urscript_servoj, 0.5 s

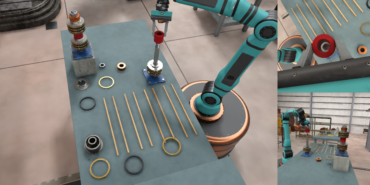R joints 42 -14 105 34 101 73, 447 -181 345, 23 54 -81, 92 -38 0, 53. Camera 890 746 1111, -22 -58 -79, -95 30 4
servoj([0.7340, -0.2431, 1.8248, 0.5992, 1.7553, 1.2815])
rq_move(132)

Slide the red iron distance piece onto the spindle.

servoj([0.7370, -0.2407, 1.9574, 0.5967, 1.6525, 1.2070])
rq_move(167)
